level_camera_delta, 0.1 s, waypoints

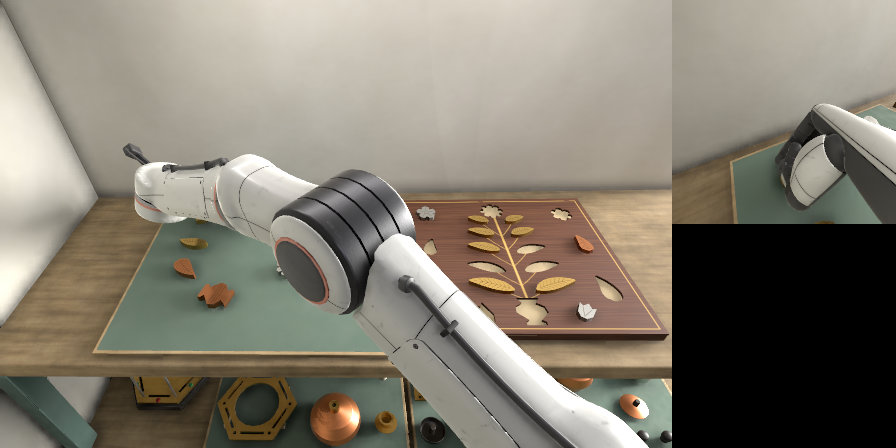R -314 577 751, -42 81 40, 68 -1 73, 0, tips 30 63 114, 24 69 177, 9 62 106, -14 57 94, -32 55 85. Base. Camera 605, -2 65 76, 100 4 0

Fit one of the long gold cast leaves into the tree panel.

R508501492499498500500t500500500i500499500m500499500r500500501l500500500 B500500500
